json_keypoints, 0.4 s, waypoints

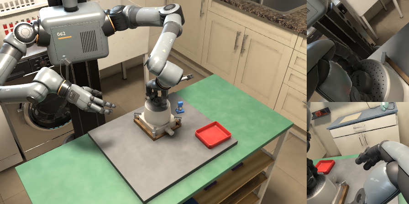R 536 22 223, -16 80 -57, 98 20 1, 88, tips 17 -5 124, 28 99 125, 6 99 125, -13 40 67. L 529 243 157, 1 -1 -100, 98 18 1, 48, tips 17 -14 123, 26 -79 125, 6 -79 125, -13 -41 66. Camera 1435 -117 945, -73 27 -63, 35 94 0
{"right": {"points": [554.8, -74.2, 292.0, 483.3, 11.8, 222.9, 588.8, 32.9, 223.7], "thumb": [16.9, -5.2, 123.5], "index": [28.3, 98.7, 124.8], "middle": [5.6, 99.1, 124.5], "ring": [-13.1, 40.1, 67.2]}, "left": {"points": [528.0, 244.7, 277.1, 562.6, 249.6, 157.3, 495.9, 237.2, 156.8], "thumb": [17.2, -14.4, 123.2], "index": [26.5, -78.8, 124.6], "middle": [5.6, -78.7, 124.7], "ring": [-13.1, -40.5, 66.3]}}

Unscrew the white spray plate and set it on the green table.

{"right": {"points": [554.8, -74.1, 292.0, 483.2, 11.9, 222.9, 588.9, 33.0, 223.8], "thumb": [17.0, -5.5, 124.0], "index": [28.5, 98.8, 124.7], "middle": [5.6, 99.0, 124.6], "ring": [-13.1, 39.8, 67.2]}, "left": {"points": [527.3, 244.4, 275.5, 555.9, 248.2, 155.8, 501.3, 238.0, 155.3], "thumb": [17.2, -19.4, 123.2], "index": [26.2, -71.0, 124.6], "middle": [5.6, -70.8, 124.6], "ring": [-13.2, -40.5, 66.4]}}
